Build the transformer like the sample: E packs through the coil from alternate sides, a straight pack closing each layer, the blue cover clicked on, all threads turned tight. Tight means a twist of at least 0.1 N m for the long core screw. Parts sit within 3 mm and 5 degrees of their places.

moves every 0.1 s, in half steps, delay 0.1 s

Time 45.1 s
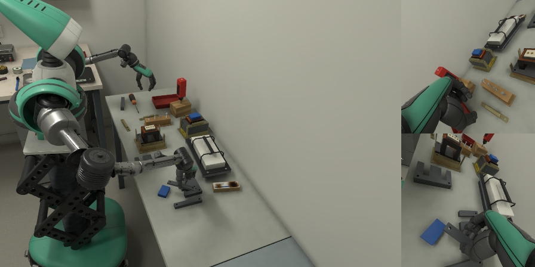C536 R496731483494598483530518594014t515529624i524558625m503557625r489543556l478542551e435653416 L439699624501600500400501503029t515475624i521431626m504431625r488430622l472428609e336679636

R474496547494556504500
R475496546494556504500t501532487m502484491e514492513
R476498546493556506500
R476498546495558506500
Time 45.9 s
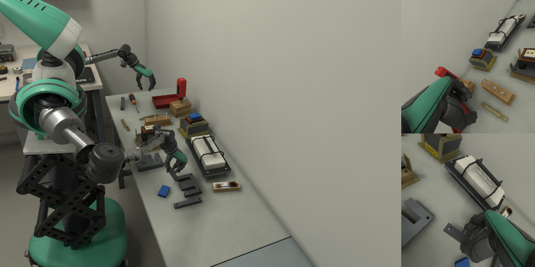C536 R485730503474596489587528540014t515529624i524558625m502557625r489543556l478542551e441654424 L439699624501600500400501503029t515475624i521431626m504431625r488430622l472428609e336679636

R475498546497556507500e529508542
R476500544498556508500t500532487i497483493m503483490e528508544
R476498544498556508500e526510545
R476498544498556508500m501483491e523514546
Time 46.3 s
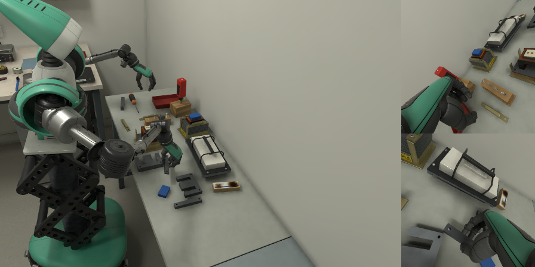C536 R479730515466594502594534497013t511529624i525556625m508559625r489543556l478542551e447656433 L439699624501600500400501503029t515475624i521431626m504431625r488430622l472428609e336679636

R474498543500556509500t503532487i496486494m498484492e520514547
R474498543500556509500t506532487m499482491
R474496543501556507500m501481490
R472498542503556508500m498482491
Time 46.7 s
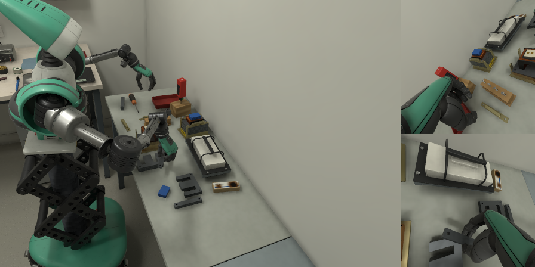C536 R473730525465592518583539460013t510529624i524556625m508559626r489543556l478542551e451660442 L439699624501600500400501503029t515475624i521431626m504431625r488430622l472428609e336679636

R472498542504554506500
R472498542504554506500t508532487m497483491
R472498542506556507500e506516540
R472500542506556507500e504514539
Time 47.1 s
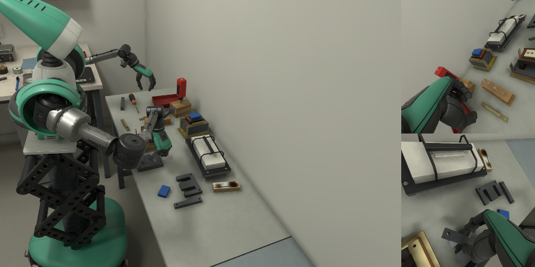C536 R468730533470590533562544435013t511529624i524556625m509559626r489543556l478542551e453664451 L439699624501600500400501503029t515475624i521431626m504431625r488430622l472428609e336679636

R474498543504554506500t508532487
R477498536505544504500
R483498523504532502500
R491500511502516501500t508532487m496483491
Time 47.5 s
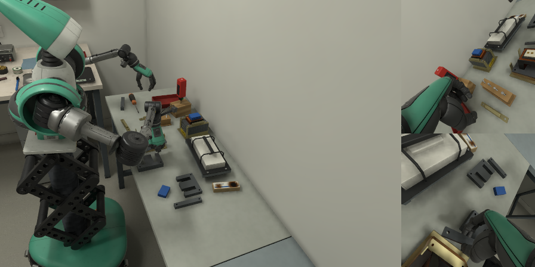C536 R464730541480588544537548420013t513529624i524556625m509559626r489543556l478542551e453668458 L439700624501600500400501503029t515475624i521431626m504431625r488430622l472428609e336679636

hold
R500498500502500501500
Ri496484493m501483491
R499500502500498500500
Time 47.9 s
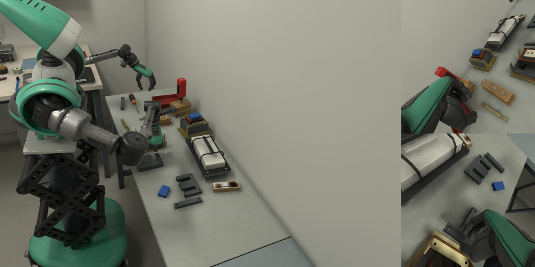C536 R463730542481587545535549420014t517529624i523558625m505557625r489543556l478542551e453668458 L439699624501600500400501503029t515475624i521431626m504431625r488430622l472428609e336679636

R494508513498486499500
R488516525498476499500t502533486m496487493
R487516529498480499500
R488510525
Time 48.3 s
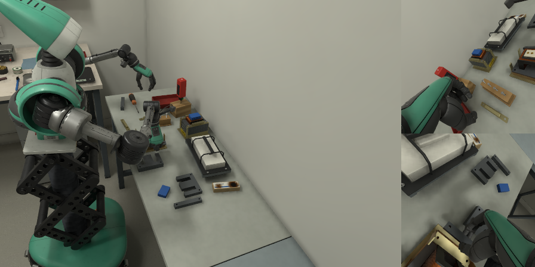C536 R461733546476588541544547424013t518529624i522558625m505557625r489543556l478542551e453669462 L439699624501600500400501503029t515475624i521431626m504431625r488430622l472428609e336679636

R495504520500496500500t501532487m500485492
R502500514500500500500
R501498512501508498500
R499498511501516498500
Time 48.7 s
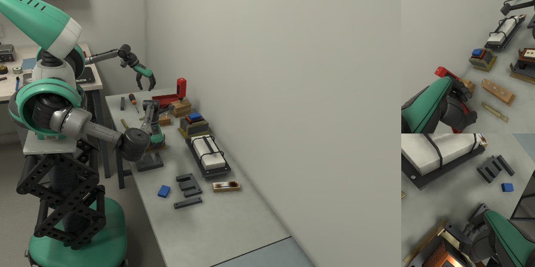C536 R460733549476588541544547424013t518529624i522558625m508557625r489543556l478542551e453670466 L439699624501600500400501503029t515475624i521431626m504431625r488430622l472428609e336679636

R499500513501516498500
R497502512500514500500t500532487m497486492
R498506510500510500500
R500508504e502498505
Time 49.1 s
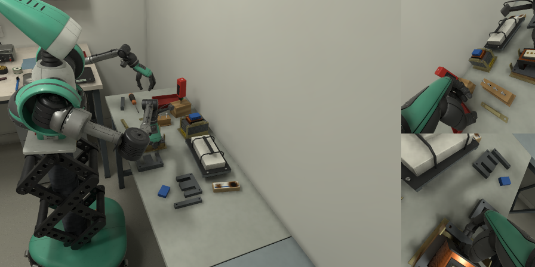C536 R460734551480588543536547420014t516530624i522558625m508558625r489543556l478542551e452671468 L439699624501600500400501503029t515475624i521431626m504431625r488430622l472428609e336679636

R501506503
Ri499484493m497483491
hold
hold
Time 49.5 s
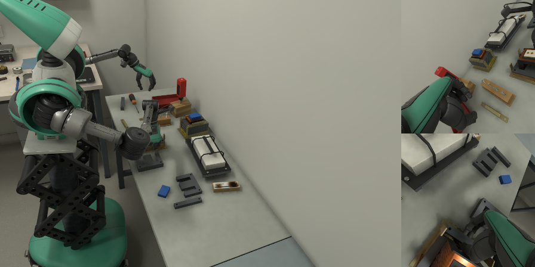C536 R460735552481588543536547419014t514530624i523558625m503558625r489543556l478542551e453671469 L439699624501600500400501503029t515475624i521431626m504431625r488430622l472428609e336679636

Rt503524492i499488496m502485493
Rt501508498i499496499m502494498
Rt500499500i499501500m501501500
Ri499501500m500501500
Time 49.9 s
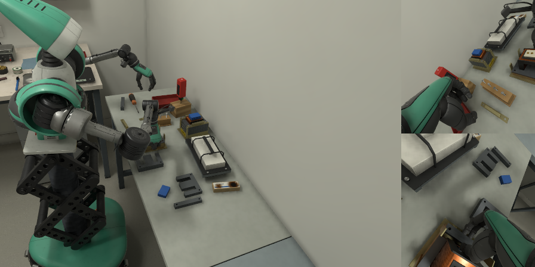C536 R460735551481588543536547419016t514529624i522560626m504559626r489543556l478542551e453671468 L439699624501600500400501503029t515475624i521431626m504431625r488430622l472428609e336679636

Rt500498499i500501499m500502499
Ri500501499
hold
R497498503t499496501i500499500
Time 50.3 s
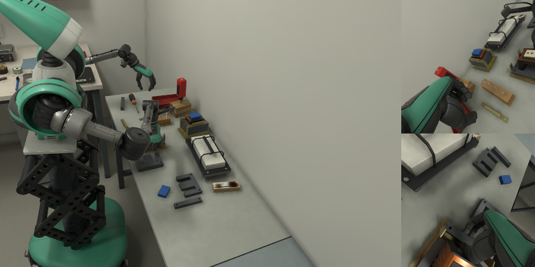C536 R460735551481588543536547419016t515531623i522562625m504561625r489543556l478542551e452671468 L439699624501600500400501503029t515475624i521431626m504431625r488430622l472428609e336679636

Rt499494501
R497498501
R498498499t499493501
R498498499
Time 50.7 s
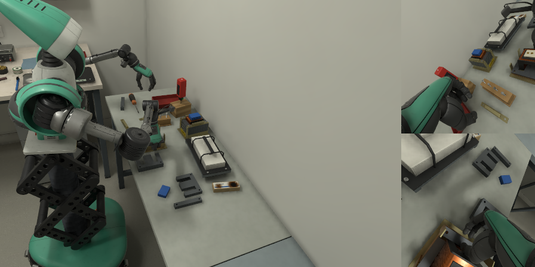C536 R460735551481588543536547419018t514528623i522561625m504561625r489543556l478542551e453671468 L439699624501600500400501503029t515475624i521431626m504431625r488430622l472428609e336679636

R498498499t499493501
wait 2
R499500502
Rt499495500
hold
R497498501502500501500t501501501i501498500m502498500r501498510l501497508
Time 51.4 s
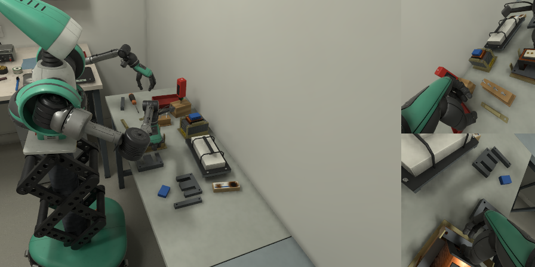C536 R460735551481588543536547420020t514526624i522561625m504561625r489543556l478542551e452671468 L439699624501600500400501503029t515475624i521431626m504431625r488430622l472428609e336679636

R498496499507500503500t501503501i501495500m502496500
R499496497513502506500t501504501m502496500
R499500497t501506500l500500502
R497502501504502502500t501506500
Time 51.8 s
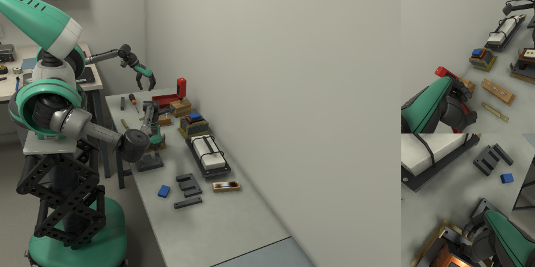C536 R460735551479585549534553422013t515530625i523557625m506557625r490541566l479539559e452672464 L439699624501600500400501503029t515475624i521431626m504431625r488430622l472428609e336679636

Rt500506500m500499500
Rt500502500i500499500
Rt500507498i500496499m499496499r500500499l500500499
Rt500502500i501500500m500499500r499500500l501500500
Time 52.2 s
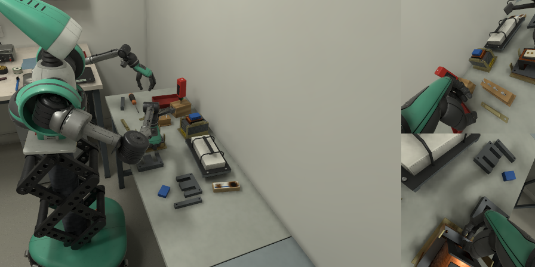C536 R460735551479584549533554422004t515537624i523555625m506556625r490541566l478539559e452672464 L439699624501600500400501503029t515475624i521431626m504431625r488430622l472428609e336679636

Ri500501500m500501500
Rl500500501
R501496498t500497500i500504500m500504500
R506480487t500491500i500509500m500509500
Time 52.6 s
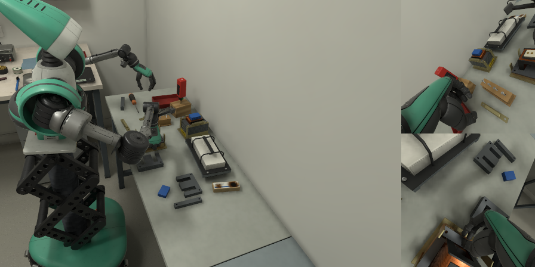C536 R460735551479584549533554422004t515537625i524556625m506557625r490541566l479539560e452672464 L439699624501600500400501503029t515475624i521431626m504431625r488430622l472428609e336679636

R513460475500496500500t500486500i500514500m500513500
R522448466496482498500t500484500i500515500m500515500
R527448464495466496500
R531468466494450493500
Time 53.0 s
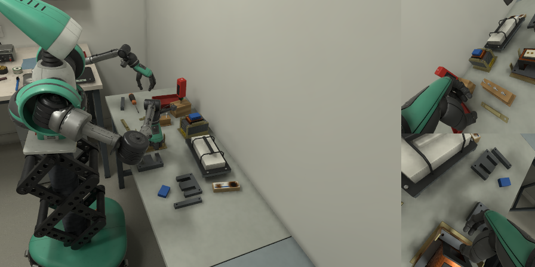C536 R464725545474586545544552426038t515520624i524573625m506573625r490541566l478539560e453667458 L439699624501600500400501503029t515475624i521431626m504431625r488430622l472428609e336679636

R534488469493440492500t500498500e507468479
R536498470492436490500
R536498470492436490500
R533500471494436489500
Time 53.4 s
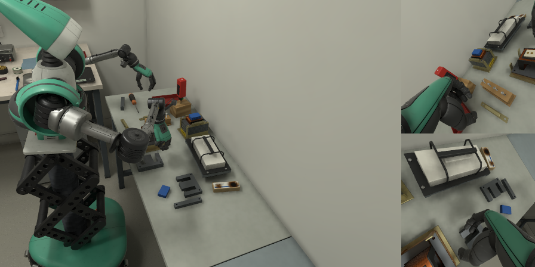C536 R470724538464589528572545448041t515518624i524575625m506575625r490541566l478539560e454661454 L439700624501600500400501503029t515475624i521431626m504431625r488430622l472428609e336679636

R531500470494436489500
R530500468497436488500
R530500468499436488500e493480462
R530500468500436487500e491480458
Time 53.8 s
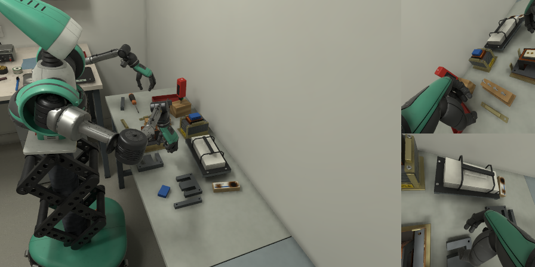C536 R477724531464593507592537486041t515518624i524575625m506575625r490541566l478539560e453658446 L439699624501600500400501503029t515475624i521431626m504431625r488430622l472428609e336679636

R532498468501436487500e487484457
R530500468503436488500e483488455
R528500467504436486500
R528500467506436487500
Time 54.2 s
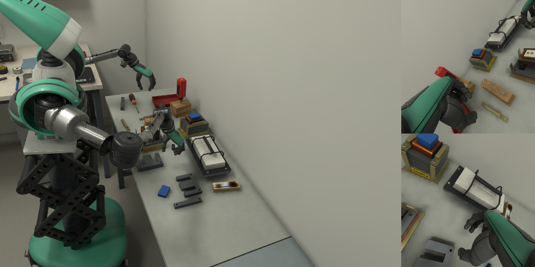C536 R484724523473596492591528530041t515518624i524575625m506575625r490541566l478539560e450655437 L439699624501600500400501503029t515475624i521431626m504431625r488430622l472428609e336679636

R530500468507436490500
R531500466509436491500
R529500465509436491500
R530500463510436492500
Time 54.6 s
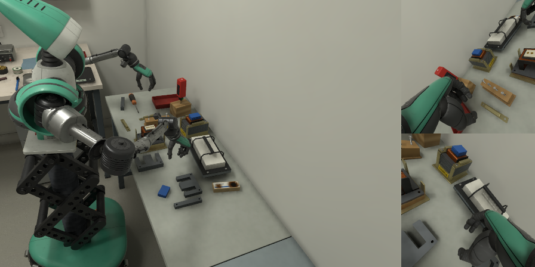C536 R490724516485598487568520570041t515518624i524575625m506575625r490541566l478539560e445654429 L439699624501600500400501503029t515475624i521431626m504431625r488430622l472428609e336679636

R532500464512436492500
R532500464512436492500
R532500464511434494500
R532500464512434497500
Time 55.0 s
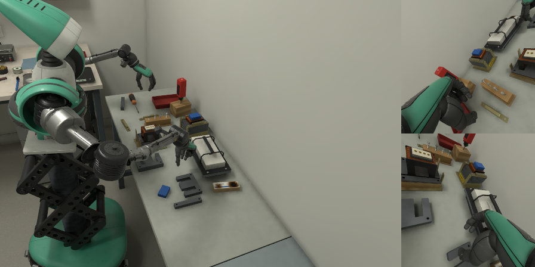C536 R498725507497600491524509597041t515518624i524575625m506575625r490541566l478539560e443656426 L439699624501600500400501503029t515475624i521431626m504431625r488430622l472428609e336679636

R532500464513434500500e513514524
R532500464513434500500e521514536
R534500465512436499500e525514547
R526502472509448500500
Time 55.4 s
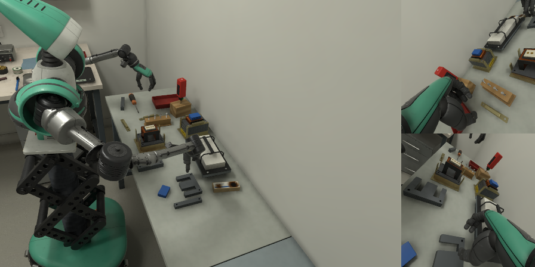C536 R505725500499600500476500597041t515518624i524575625m506575625r490541566l478539560e447659433 L439699624501600500400501503029t515475624i521431626m504431625r488430622l472428609e336679636

R520500481507462499500
R509498489504480500500
hold
hold
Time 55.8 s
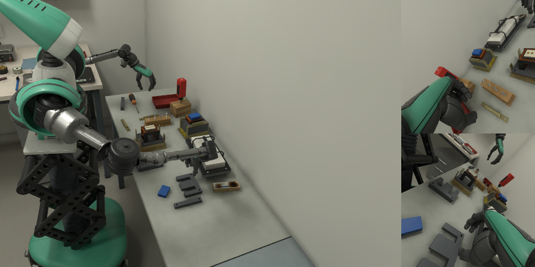C536 R508725497498600504460496591041t515518624i524575625m506575625r490541566l478539560e449660439 L439699624501600500400501503029t515475624i521431626m504431625r488430622l472428609e336679636

R500500500498500499500
R500504500
R498514495
R495530487
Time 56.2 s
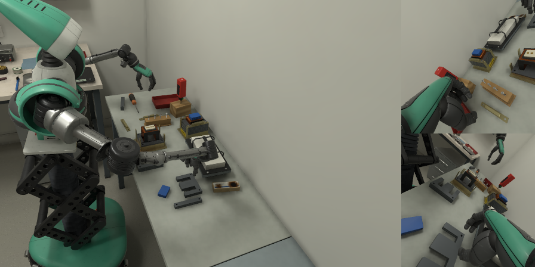C536 R507726497499600503460497591041t515518624i524575625m506575625r490541566l478539560e449661439 L439699624501600500400501503029t515475624i521431626m504431625r488430622l472428609e336679636

R492548479
R491558476
R495552482
R497540492
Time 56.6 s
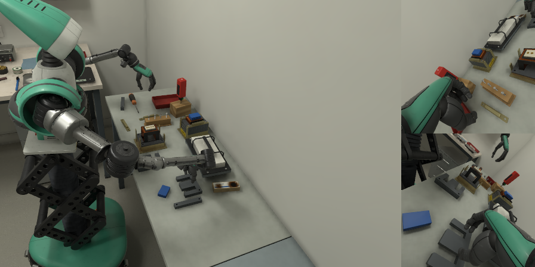C536 R506736493498600503460496591041t515518624i524575625m506575625r490541566l478539560e448665439 L439699624501600500400501503029t515475624i521431626m504431625r488430622l472428609e336679636

R499532497
R500524500
R500514500
hold
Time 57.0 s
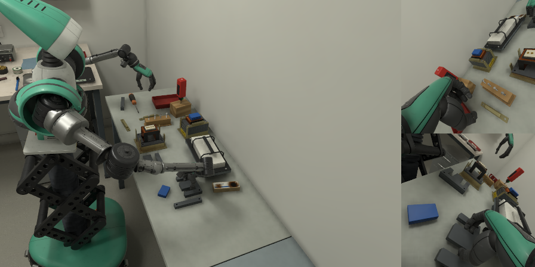C536 R506742492498600503460496591041t515518624i524575625m506574625r490541566l478539560e448668441 L439699624501600500400501503029t515475624i521431626m504431625r488430622l472428609e336679636

Rm500500501
hold
hold
Rm500501500
hold
R501502498
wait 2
Rt500503500i500498500
Rt500505500i500496500
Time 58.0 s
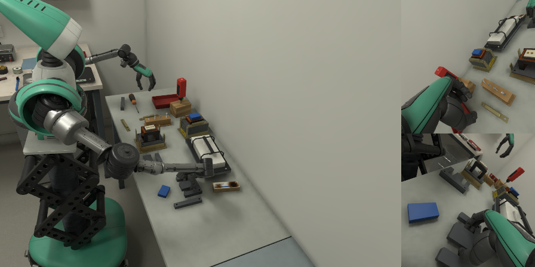C536 R506742492499600503460496591041t515519624i524575625m506575625r490541566l478539560e448668441 L439699624501600500400501503029t515475624i521431626m504431625r488430622l472428609e336679636

Rt500505500i500501500
Rt500501500i500501500
Rt501506498i499496499m500496499r500500499l501500499
Rt501514497i499491499m500492498r500500497l501500497
Rt502519495i499488498m500490497
Ri499490498r500500497l501500497
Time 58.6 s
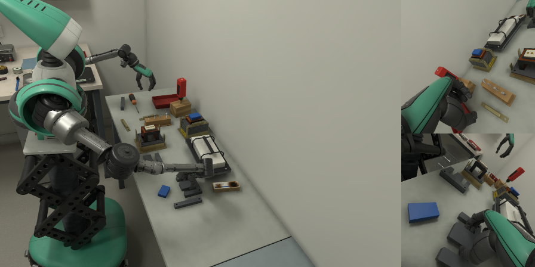C536 R506742492499600503460496591035t515523624i524573625m507573625r490540563l479539557e448668441 L439699624501600500400501503029t515475624i521431626m504431625r488430622l472428609e336679636

Rt502519495i499490498r500500497l501501497
hold
Rr500500497l500500498
Rt501519495l500500498
R500498500r500501497l500500498
R500488500
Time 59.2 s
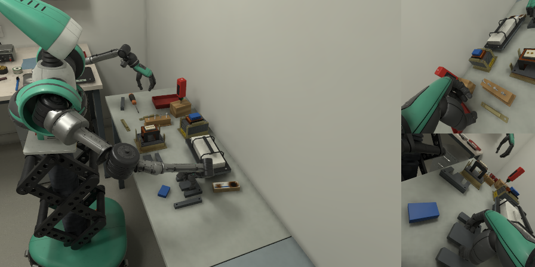C536 R506742492499600503460496591035t515523624i524573625m507573625r490540559l479540553e448668441 L439699624501600500400501503029t515475624i521431626m504431625r488430622l472428609e336679636

R499476502r500501498l500501498e501482489
R494456508500508500500
R483446518500518500500
R467456533500534500500t502519495m499491498r500501499l500501499
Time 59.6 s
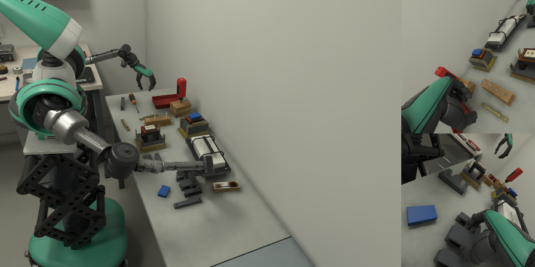C536 R505735494499600503466497594035t515523624i524573625m507573625r490541557l478541551e447664435 L440699624501600500400501503029t515475624i521431626m504431625r488430622l472428609e336679636

R455474550500548500500
R447486557500554500500
R447488557502554501500
R447488557502556501500e483478470
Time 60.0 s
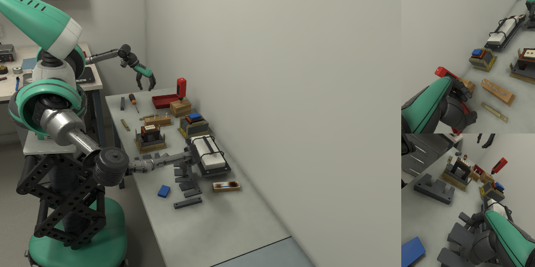C536 R496732504500600502497498600035t515523624i524573625m506573625r490542556l478541550e440661424 L439699624501600500400501503029t515475624i521431626m504431625r488430622l472428609e336679636

R447488557500556500500e491474481
R447488557502552501500e497484492
R448488555502550501500e498506499
R451488554500552500500e500522509
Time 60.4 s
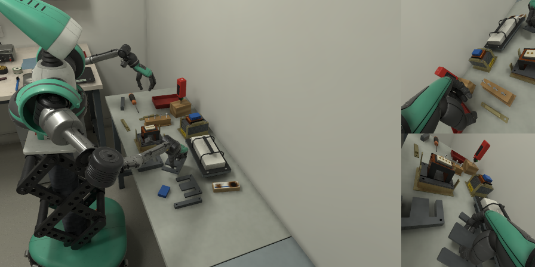C536 R486730516501600502535497593035t515523624i524573625m506573625r490542556l478541550e439658422 L439699624501600500400501503029t515475624i521431626m504431625r488430622l472428609e336679636

R450490556500554500500e506532520
R452486557500556500500e514536533
R451488559500558500500e520544549
R451488559501558498500e524548564
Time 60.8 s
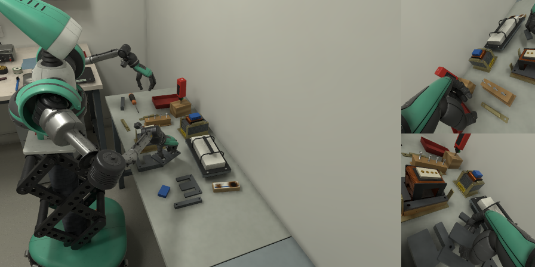C536 R475729528502600502569498572035t515523624i524573625m506573625r490542556l478541550e441666428 L439700624501600500400501503029t515475624i521431626m504431625r488430622l472428609e336679636

R452490557501556498500e525548575
R462504544500544500500
R476518529500528500500
R488520512498514499500
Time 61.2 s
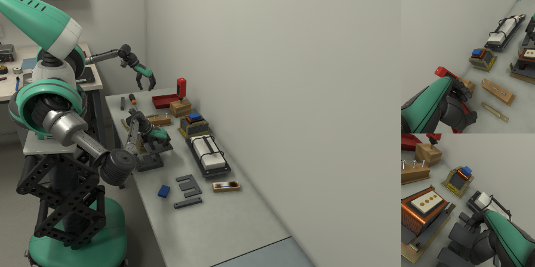C536 R466729539503600502590496544035t515523624i524573625m506573625r490542556l478541550e445675442 L439700624501600500400501503029t515475624i521431626m504431625r488430622l472428609e336679636

hold
hold
hold
R494506504510508502500
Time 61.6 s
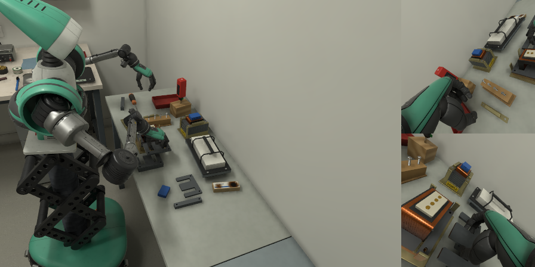C536 R465731539503600501591496540035t515523624i524573625m506573625r490542556l478541550e445676443 L439699624501600500400501503029t515475624i521431626m504431625r488430622l472428609e336679636

R490514508518516504500
R486514511513514501500
R488504512504506500500
R489498510500496500500
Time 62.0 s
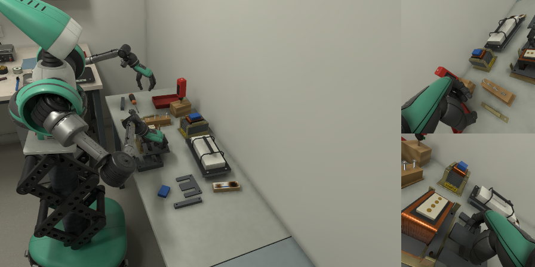C536 R463734542502600510595495532035t515523624i524573625m506573625r490542556l478541550e443680444 L439699624501600500400501503029t515475624i521431626m504431625r488430622l472428609e336679636

R492498507500492500500
R494496508500490500500
R498496510500488500500
R498496514
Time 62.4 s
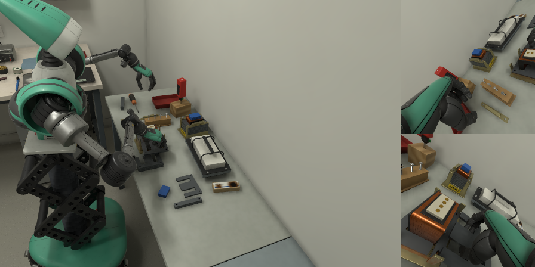C536 R462734544502600509593495537035t515523624i524573625m506573625r490542556l478541550e443679444 L439699624501600500400501503029t515475624i521431626m504431625r488430622l472428609e336679636

R496496514500496500500
R494494513
R495494511
R494494513
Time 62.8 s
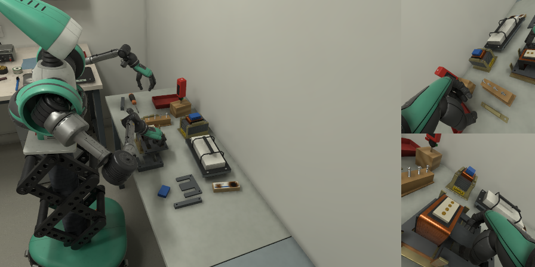C536 R461734547501600509591495540035t515523624i524573625m506573625r490542556l478541550e444680447 L439699624501600500400501503029t515475624i521431626m504431625r488430622l472428609e336679636

R493494515e505498518
R492494518e507498519
R491494520
R489496519
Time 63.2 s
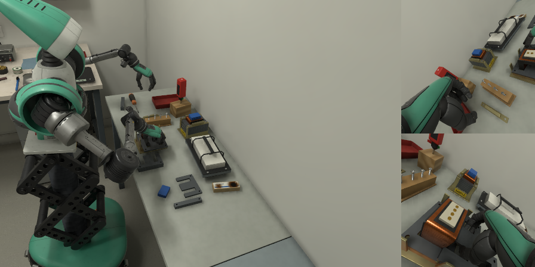C536 R460733550501600510591495540035t515523624i524573625m506573625r490542556l478541550e445681451 L439699624501600500400501503029t515475624i521431626m504431625r488430622l472428609e336679636

R492494516
R495494511
hold
hold
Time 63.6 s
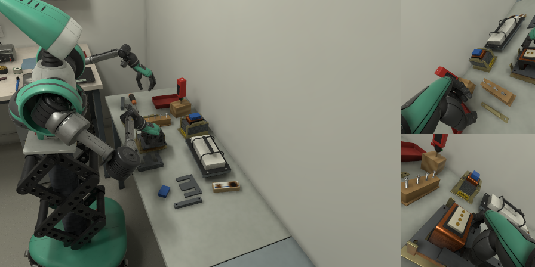C536 R458733553501600509591495540035t515523624i523573625m506573625r490542556l478541550e445681453 L439699624501600500400501503029t515475624i521431626m504431625r488430622l472428609e336679636

hold
R499502502t500510498i500495499m500495498
R500504500t499500500i500499500m500499500
R498502499t500499500i500501500m500501500
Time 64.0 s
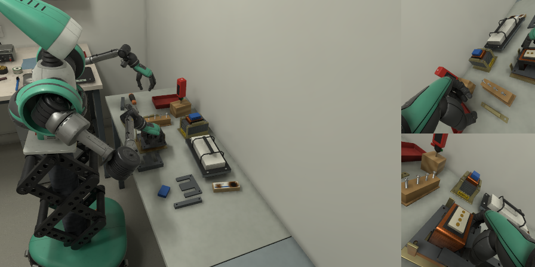C536 R458733553502600510591495540036t515523624i523573625m506574625r490542556l478541550e445682453 L439699624501600500400501503029t515475624i521431626m504431625r488430622l472428609e336679636

Rt500499500i500502500m500502500
hold
R501500498t500499500
R504488491
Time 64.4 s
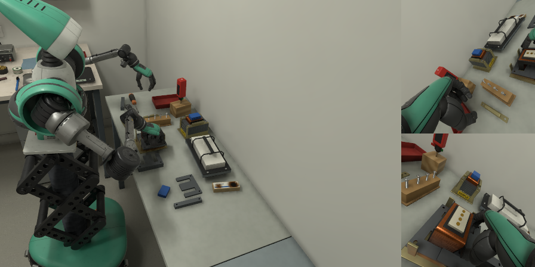C536 R458733553501600510591495540039t515522624i523575625m506576625r490542556l478541550e445681453 L439699624501600500400501503029t515475624i521431626m504431625r488430622l472428609e336679636

R511476481497504501500t500499500
R520482461493512501500t500498500i500499500m500499500r500499502l500499501
R524496447488518501500r500497503l501498505
R525510445489520499500r500499506l501499504e498490479
